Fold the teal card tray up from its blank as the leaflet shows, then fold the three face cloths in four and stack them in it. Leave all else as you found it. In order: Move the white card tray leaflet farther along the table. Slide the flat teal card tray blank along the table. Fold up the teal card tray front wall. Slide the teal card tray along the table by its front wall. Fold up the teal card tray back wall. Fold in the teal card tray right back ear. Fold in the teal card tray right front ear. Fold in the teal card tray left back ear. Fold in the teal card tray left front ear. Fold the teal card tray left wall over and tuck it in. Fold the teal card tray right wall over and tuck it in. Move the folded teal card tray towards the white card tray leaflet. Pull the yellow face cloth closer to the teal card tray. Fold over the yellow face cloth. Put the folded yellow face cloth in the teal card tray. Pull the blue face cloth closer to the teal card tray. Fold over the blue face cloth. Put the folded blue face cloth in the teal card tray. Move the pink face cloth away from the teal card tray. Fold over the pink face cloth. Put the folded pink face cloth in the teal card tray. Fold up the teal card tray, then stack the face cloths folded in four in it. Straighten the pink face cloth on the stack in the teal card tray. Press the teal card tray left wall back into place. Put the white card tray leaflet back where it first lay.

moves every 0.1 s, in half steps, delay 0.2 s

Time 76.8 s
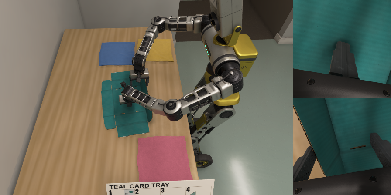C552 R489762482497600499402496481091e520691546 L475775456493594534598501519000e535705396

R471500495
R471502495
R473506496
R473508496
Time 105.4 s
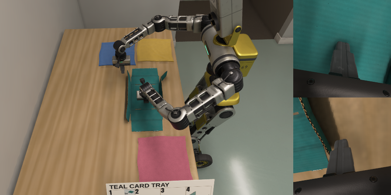C552 R463763510500600500400500494000e521694549 L502775463498594535600500505000e540706385

R505532503
R515520505
R527512508e509494533
R533506509
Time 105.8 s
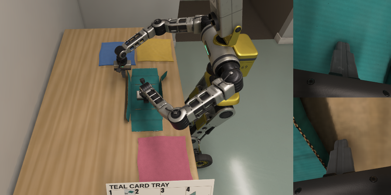C552 R464771510500600500400500494000e522697550 L502775463498594535600500505000e540706385

R536504508
R539504505
R543504498
R543502489
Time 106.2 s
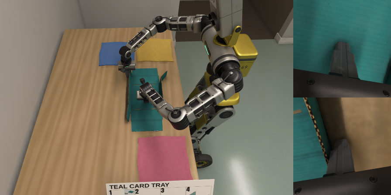C552 R472772512500600500400500494000e524696558 L502775463498594535600500505000e540706385

R541502479
R538502471
R536502466
R530502459
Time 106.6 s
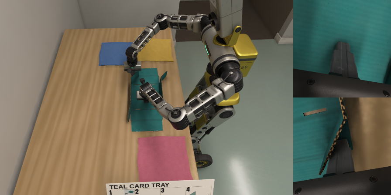C552 R482772509500600500400500494000e526696562 L502775463498594535600500505000e540706385

R526502455e490498480
R521502455
R513502458
R504502458
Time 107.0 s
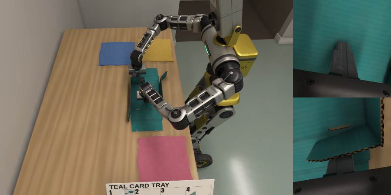C552 R489772500500600500400500494000e524696558 L502775463498594535600500505000e540706385

R495502458
R488502459
R481502460
R471502464
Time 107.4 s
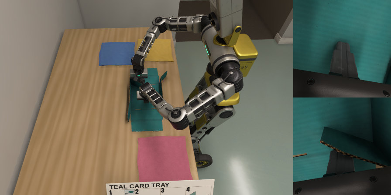C552 R490772491500600500400500494000e522697551 L502775463498594535600500505000e540706385

R467504467
R472504476
R479502488
R486502496
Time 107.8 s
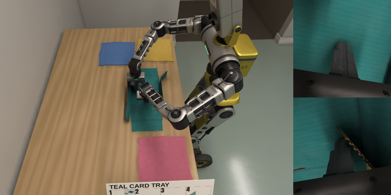C552 R484772483501600500400501494000e520698542 L502775463498594535600500505000e540706385

R494502499
hold
hold
hold
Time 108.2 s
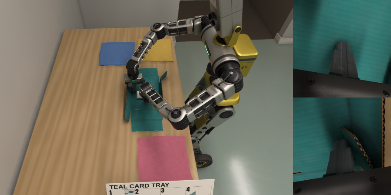C552 R483772482500600500400500494000e520698540 L502775463498594535600500505000e540706385

R518500517
R538498536
R536496550e514488564
R524494553e513480557
R508490554e513484548
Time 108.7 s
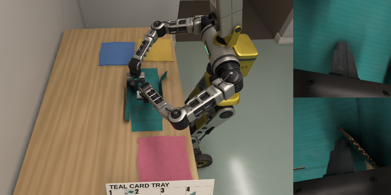C552 R488771488500600500400500494000e522697550 L502775463498594535600500505000e540706385

R491484556
R476478560
R470472559
R489474541
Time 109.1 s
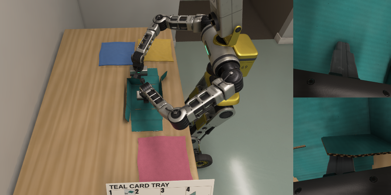C552 R489768500500600500400500494000e525693560 L502775463498594535600500505000e540706385

R516482523
R538482518
R550476521
R563476521
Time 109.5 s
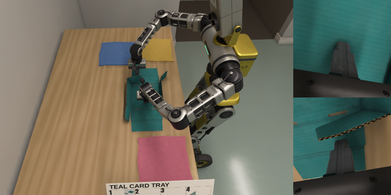C552 R489762508500600500400500494000e528690568 L502775463498594535600500505000e540706385

R575480515e529484542
R579482511e530484540
R580486509e527488532
R581490507
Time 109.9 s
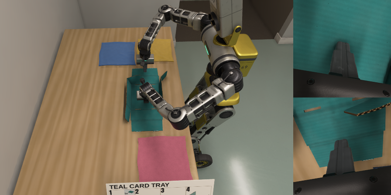C552 R504757512500600500400500494000e535687578 L502775463498594535600500505000e540706385

R582496505
R581500496
R579502487
R567502481
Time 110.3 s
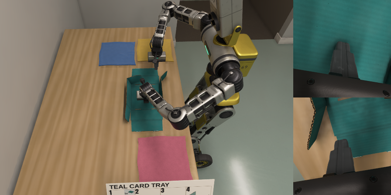C552 R523754514500600500400500494000e540687583 L502775463498594535600500505000e540706385

R555504477
R540504481
R524502487
R510502494
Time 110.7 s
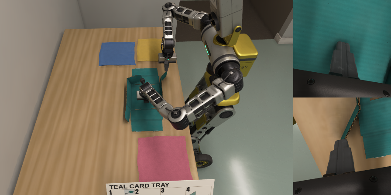C552 R538755510500600500400500494000e538689581 L502775463498594535600500505000e540706385

hold
hold
R498514499
R500526500
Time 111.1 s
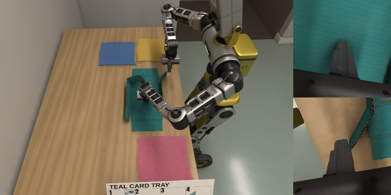C552 R540755509500600500400500494000e537690580 L502775463498594535600500505000e540706385

R499540502
R498548504
R498554504
R496552505e502516496
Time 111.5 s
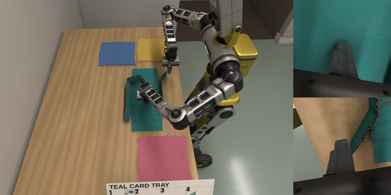C552 R540761509500600500400500494000e538694580 L502775463498594535600500505000e540706385

R494542504
R492528503
R484520510
R475512519
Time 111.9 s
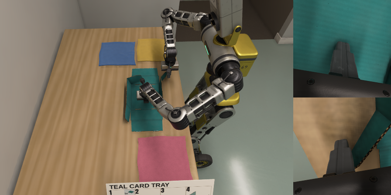C552 R540771510500600500400500494000e538697579 L502775463498594535600500505000e540706385

R464506525
R455502525
R449502520
R448502513
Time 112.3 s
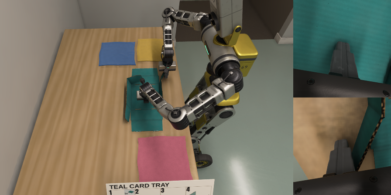C552 R534774514500600500400500494000e541695582 L502775463498594535600500505000e540706385

R449500505
R449500496
R449502487
R450502479
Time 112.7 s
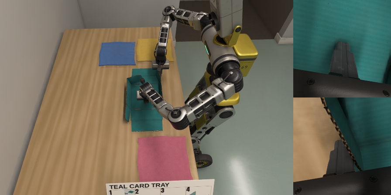C552 R523773516500600500400500494000e539694581 L502775463498594535600500505000e540706385

R455502470
R458500462
R465500452e466500455
R472502447
